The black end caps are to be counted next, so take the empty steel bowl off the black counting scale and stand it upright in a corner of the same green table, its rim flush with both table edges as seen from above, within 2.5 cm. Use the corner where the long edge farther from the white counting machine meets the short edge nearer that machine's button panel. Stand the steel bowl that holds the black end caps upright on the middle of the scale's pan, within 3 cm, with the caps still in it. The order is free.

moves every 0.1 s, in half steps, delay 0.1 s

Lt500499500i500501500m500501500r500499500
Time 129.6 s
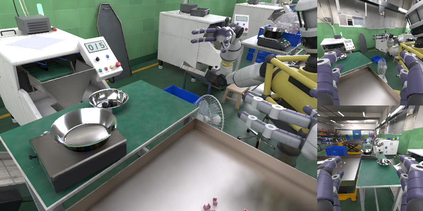C532 R583581585429507430430498571202t529383735i529616735m471616735r471384735e661686681 L595575385478507597598501522202t529617735i529383734m471383734r471617734e717616271

L483504503495500502500t500488500i500512500m500512500r500488500
L458512509487498505500i500512500m500512500
L430522517479496508500t500489500i500511500m500511500r500489500
L414526523472496511500t500494500i500511500m500511500r500489500
L402528524467494513500t500495500i500511500m500511500r500489500
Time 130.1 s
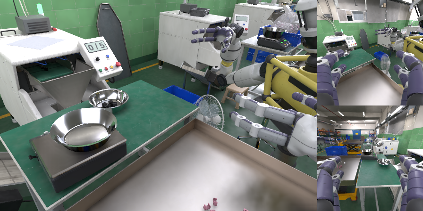C532 R583581585429507430430498571202t529383735i529616735m471616735r471384735e661686681 L584579387476517596597508523182t529604735i529396735m471396735r471604735e706619271

L395528525465492512500t500495500i500511500m500511500r500489500e376498518
L398528527465490512500t500493500i500511500m500511500r500489500
L398528527465488512500t500492500i500511500m500511500r500489500
L398528529464488511500t500492500i500511500m500511500r500489500
L399526529464488511500t500492500i500511500m500511500r500489500e400468537
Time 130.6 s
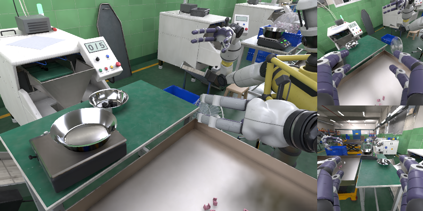C532 R583581585429507430430498571202t529383735i529616735m471616735r471384735e661686680 L556589393469543585594526522153t529593735i529414735m471414735r471586735e672619277

L401526530464488511500t500491500i500511500m500511500r500488500e413458538
L399526529463488513500t500491500i500512500m500512500r500488500
L401522530464486514500t500491500i500512500m500512500r500488500
L400526532463486513500t500491500i500512500m500512500r500488500
L401528530463486513500t500490500i500512500m500512500r500488500
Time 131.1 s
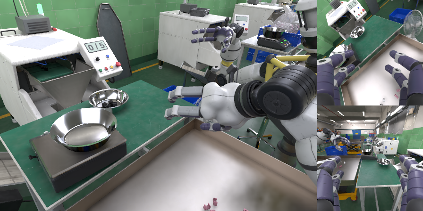C532 R583581585429508430430498571202t529383735i529616735m471616735r471384735e661686681 L528597400459564565590541517123t529580735i529431735m471431735r471569735e645610289

L401526530463486513500t500490500i500512500m500512500r500488500e427454560
L403524531463488513500t500490500i500512500m500512500r500488500e432452563
L402526533463488513500t500489500i500512500m500512500r500488500e435454566
L403528531463486513500t500488500i500512500m500512500r500488500
L406526530464486516500t500488500i500512500m500512500r500488500
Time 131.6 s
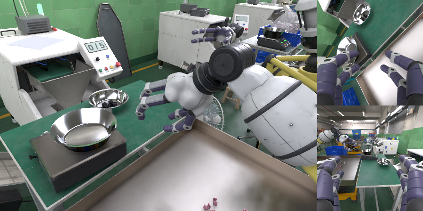C532 R583581585429507430430498571202t529383735i529616735m471616735r471384735e661686681 L500605407449577537585553507089t529563735i529449735m471449735r471551735e624598307

L407526531464488516500t500488500i500512500m500512500r500488500
L408528529464488516500t500488500i500513500m500513500r500488500
L422524525469490514500t500487500i500506500m500506500r500495500
L441516521476492513500t500487500i500506500m500506500r500494500
L466508510485494508500t500487500
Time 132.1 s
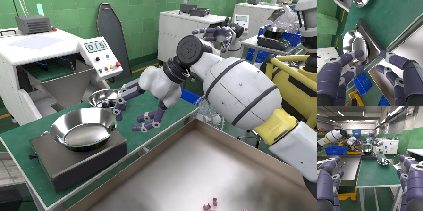C532 R583582585429507430430498572202t529383735i529616735m471616735r471384735e661686681 L476612414440579509579561496053t529543735i529465735m471465735r471536735e607590329

Lt500497499i500508498m500508498r500492498
Lt500491497i500518495m500518495r500482495
Lt500498500i500499500m500499500r500501500
Lt500500501i500498502m500498502r500502502
L488516501t500498502i500496503m500496503r500504503
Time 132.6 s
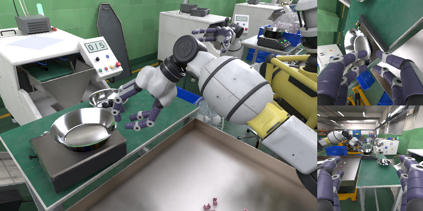C532 R583581585429507430430498571202t529383735i529616735m471616735r471384735e660686681 L474612414438578504578563495032t529532734i529475733m471475733r471525733e605588333

L471536500t500496500i500502501m500502501r500498501
L458556500t500494500
L453560500t500498499i500502499m500502499r500498499
L457552502t500496499i500507498m500507498r500493498
L462546504t500499500i500501500m500501500r500499500
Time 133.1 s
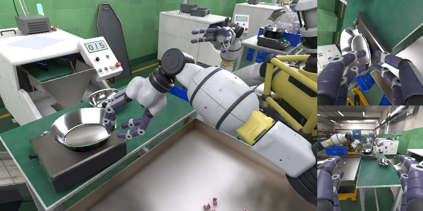C532 R583581585429507430430498571202t529383735i529616735m471616735r471384735e661686681 L464624414438579504578562495029t529528734i529474734m471474734r471526734e601593336

L475532501t500497499i500504499m500504499r500496499
L491512500t500500501i500497501m500497501r500503501
Li500497501m500497501r500503501
hold
hold
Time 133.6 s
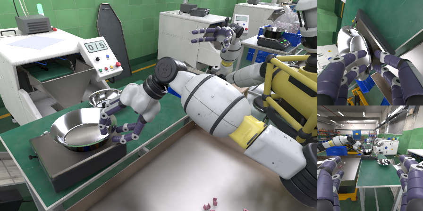C532 R583581585429507430430498571202t529383735i529616735m471616735r471384735e661686681 L460629415438578504578563495026t529526735i529475734m471475734r471525734e599596338

hold
Lt500494500i500505500m500505500r500495500
hold
Lt500494500i500506500m500506500r500495500
Lt500494500i500506500m500506500r500495500
Lt500494500i500505500m500505500r500495500
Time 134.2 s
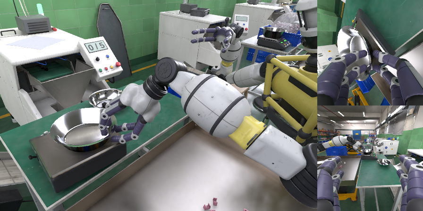C532 R583581585429507430430498571202t529383735i529616735m471616735r471384735e661686681 L460629415437578504578563495017t529521735i529479735m471479735r471522735e600597338

Lt500494500i500506500m500506500r500495500
Lt500494500i500506500m500506500r500494500
Lt500494500i500506500m500506500r500495500
Lt500499500i500500499m500501500r500494500
Lt500497499i500503499m500503499r500499500
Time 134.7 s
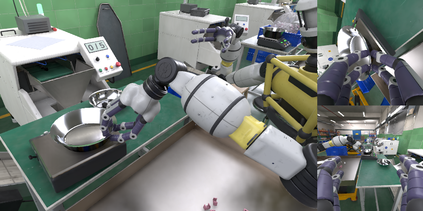C532 R583581585429507430430498571202t529383735i529616735m471616735r471384735e661686681 L460629415437578504578563495003t529513736i529485736m471485736r471515735e600596338

L499498502t500489495i500516493m500515493r500487494
L501478503t500481491i500528487m500527487r500477488
L504458506t500476488i500535482m500534482r500468483
L512448512i500534483m500533483r500469484
L515452516499500502500r500470485
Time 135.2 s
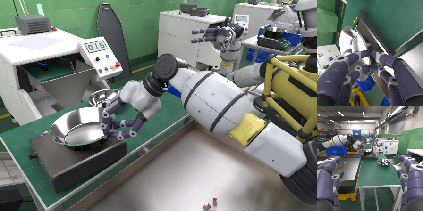C532 R583581585429507430430498571202t529383735i529616735m471616735r471384735e661686681 L460625415438578504578562495000t530511734i529486735m471487735r471512734e599594339

L511474510
hold
L498500499
hold
hold
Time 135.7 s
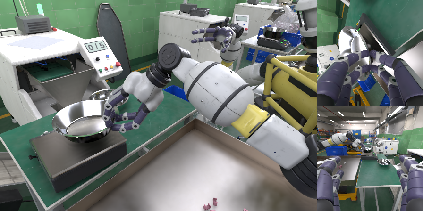C532 R583582585429507430430498571202t529383735i529616735m471616735r471384735e661686681 L462619417438578504578562495000t530511734i529486735m471487734r471512734e599591341

L504498502
L521500521501504503500
L542498542501508503500
L559498562499510502500
L566498570499512502500
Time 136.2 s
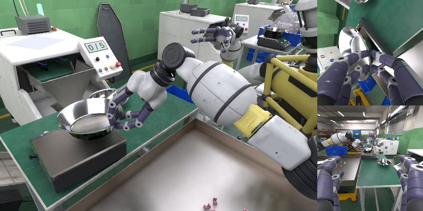C532 R583581585429507430430498571202t529383735i529616735m471616735r471384735e661686680 L467619422437578506577563493000t530511734i529486735m471487734r471512734e600591339

L571500574500514500500
L573498575501514498500
L571498574501514498500
L572498577501514498500
L571500574501514498500
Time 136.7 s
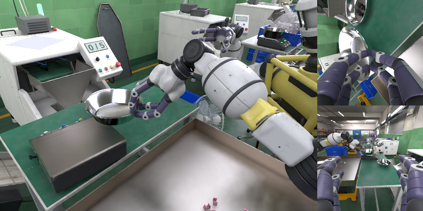C532 R583581585429507430430498571202t529383735i529616735m471616735r471384735e661686680 L486619442437577513575564483000t530511734i529486735m471487734r471512734e601590338

L570500576502516496500
L570500576502516496500e495490515
L570500576501514498500e495484520
L572500577501514498500
L571498574501514498500
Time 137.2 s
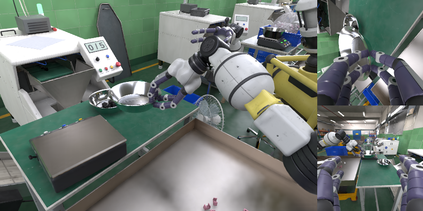C532 R583581585429507430430498571202t529383735i529616735m471616735r471384735e660686681 L505619463439577520573564474000t530511734i529486735m471487734r471512734e600588342

L571498574501514498500
L572498577501514498500
L572500577501516498500
L571502574501516498500
L571506574502514501500
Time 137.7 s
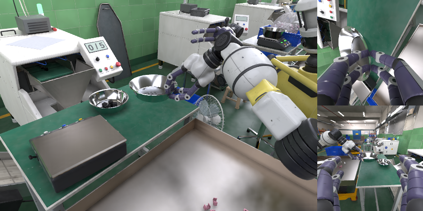C532 R583581585429507430430498571202t529383735i529616735m471616735r471384735e660686681 L525619484443577527569563465000t530511734i529486735m471487734r471512734e597585350

L569514573502514501500
L566530570501514498500
L559548562501514498500
L546568551503510499500
L536584540
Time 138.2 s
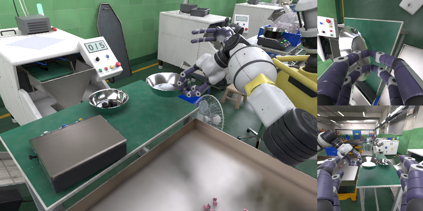C532 R583581585429507430430498571202t529383735i529616735m471616735r471384735e660686681 L543625503447578534565563457000t530511734i529486735m471487734r471512734e593585360

L524594525
L515596514
L505582503
L501566498
L501544498
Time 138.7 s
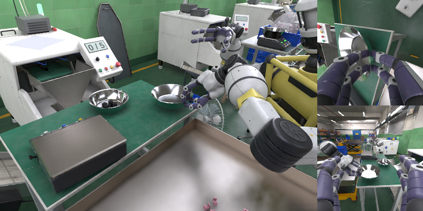C532 R583581585429507430430498571202t529383735i529616735m471616735r471384735e660686681 L549650510447578535564563456000t530511734i529486735m471487734r471512734e589596363

L500526500500502500500
L500510500
hold
hold
hold
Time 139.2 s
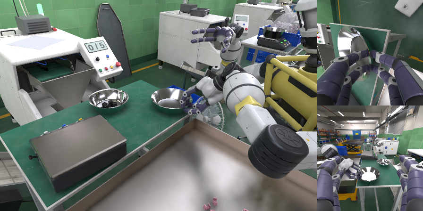C532 R583581585429507430430498571202t529383735i529616735m471616735r471384735e660686681 L549656510448578536564563456000t530511734i529486735m471487734r471512734e589600362

L500500500t500489495i500518492m500516493r500484493
Lt500499500i500501500m500501500r500499500
L500500500t500502500i500498500m500498500r500502500
Lt500504500i500496500m500496500r500504500
Lt500511499i500491499m500490499r500510499
Lt500519499i500479499m500479499r500522500
Lt500517500i500484500m500483500r500517501
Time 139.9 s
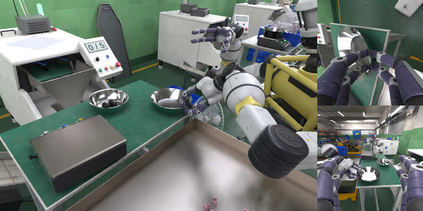C532 R583581585429507430430498571202t529383735i529616735m471616735r471384735e660686681 L549656510448578536564563456009t530516735i529482735m471483735r471517734e589601362

Lt500510500i500490500m500490500
Li500499500r500502500
Lm500501500
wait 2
L513480491
L529456481
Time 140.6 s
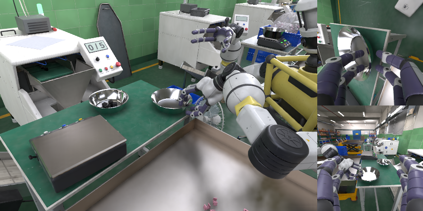C532 R583581585429507430430498571202t529383735i529616735m471616735r471384735e660686681 L549656510448577536564563456040t530533734i529467735m471467734r471533734e589601362

L543432470500498500500
L544422463
L520418463499496497500
L485424466499494497500
L439452480498492499500
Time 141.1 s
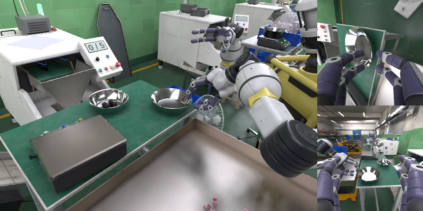C532 R583581585429507430430498571202t529383735i529616735m471616735r471384735e660687681 L558638502447577536564564458040t530533734i529467735m471468734r471533734e593590355

L403478494500492500500
L388498502500494500500
L386500501501494503500
L389496500500492504500
L391498501502492505500
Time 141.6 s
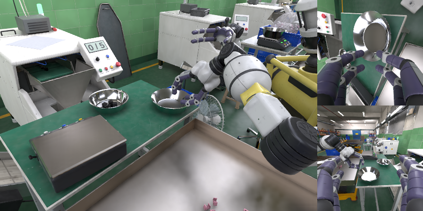C532 R583581585429507430430498571202t529383735i529616735m471616735r471384735e661686681 L534632499446578532567563461040t530533734i529467735m471468734r471533734e593590357

L386500501502492505500
L385502500502492505500
L387500504502494505500
L387502504503492508500
L390506503503492508500
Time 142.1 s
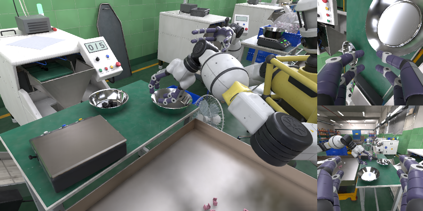C532 R583581585429507430430498572202t529383735i529616735m471616735r471384735e661686681 L504632499445578529570562464040t530533734i529467735m471468734r471533734e589592367

L387510504503492508500
L393518506501492507500
L405526508501494507500
L428532512
L453534511503496508500
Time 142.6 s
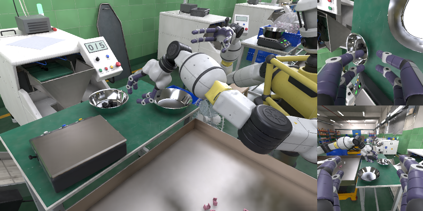C532 R583581585429507430430498572202t529383735i529616735m471616735r471384735e661686681 L475635501443578526571562468040t530533734i529467735m471468734r471533734e585596382

L477520507
hold
hold
hold
hold
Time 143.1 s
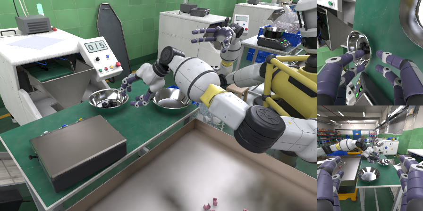C532 R583581585429507430430498571202t529383735i529616735m471616735r471384735e660686681 L469639502441576526570565470040t530533734i529467735m471468734r471533734e584599385

hold
L483522507t500496500i500505500m500504500r500495500
L466546515
L457562519t500496500i500505500m500504500
L458558518t500501500i500501500m500501500r500499500
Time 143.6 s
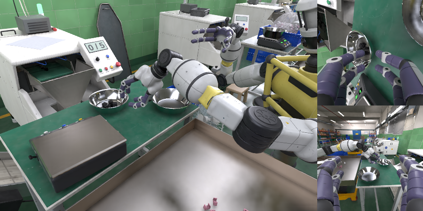C532 R583581585429507430430498571202t529383735i529616735m471616735r471384735e661686681 L466644504441576526570564470034t530530734i529470735m471470734r471530734e584602388

L463550518t500495499i500508498m500508498r500492498
L469542514t500498500i500502500m500502500r500498500
L483524507t500494498i500509497m500508497r500492497
Lt500502501i500499501m500498501r500502501
L498498499t500496499i500507498m500506498r500493498
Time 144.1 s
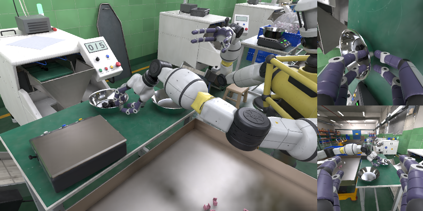C532 R583581585429507430430498571202t529383735i529616735m471616735r471384735e661686681 L457657507441577526570564470024t530526734i529476734m471475733r471524734e582608397

L500500500499500502500t500493498i500511497m500511497r500489497
Lt500497501i500502501m500502501r500498501
L500500500t500499502i500495503m500499503r500501503
Lt500500502m500498503r500502503
Lt500496500i500495501m500502501r500498501
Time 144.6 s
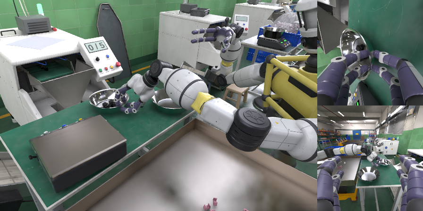C532 R583581585429507430430498571202t529383735i529616735m471616735r471384735e660686681 L457657507440576526570565470015t530522734i529481734m471481733r471519733e582608396

Lt500495500m500505500r500495500
Lt500495500m500504500r500495500
Lt500496500m500504500r500495500
Lt500495500m500505500r500500499
Lt500496500r500501500
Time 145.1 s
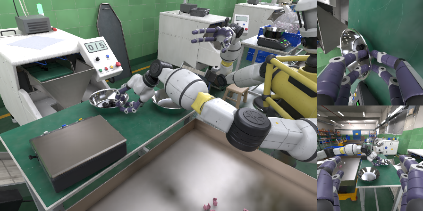C532 R583581585429507430430498571202t529383735i529616735m471616735r471384735e660686681 L457657507440576526570565470014t530516734i529476735m471485734r471515735e582608396

Lt500499500m500500501
Lt500496498i500508498m500507497r500491498
Lt500491495i500516494m500515492r500483493
L500500500t500485493i500523490m500523488r500475489
Li500518492m500523489r500478490
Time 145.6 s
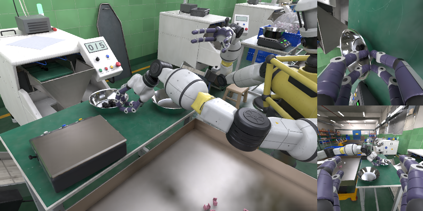C532 R583581585429507430430498571202t529383735i529616735m471616735r471384735e660686681 L457657507440576526570565470004t530511733i529482733m471487734r471513734e582608396

Lt500493497i500509496m500516493r500485494
Li500509497
L500494500
L500472500
L500448500
L502434501i500511495m500517492r500484493
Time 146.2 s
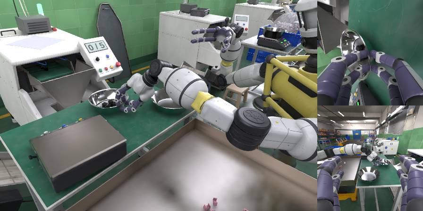C532 R583582585429507430430498571202t529383735i529616735m471616735r471384735e660686681 L456655507440576526570565470002t530510733i529483733m471487734r471512734e582607397

L499438502t500492496i500514494m500520491r500482492
L500462500t500490496i500516493m500522490r500480491
Lt500489495i500517493m500523489r500479490
L498500499
hold
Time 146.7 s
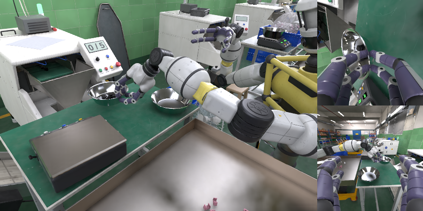C532 R583581585429507430430498571202t529383735i529616735m471616735r471384735e661686681 L457643507441577526570564470001t530510733i529483732m471487734r471512734e583601399

L500492500
L500466491501496503500
L501438480501492503500
L500416462502490501500
L498416444500488500500
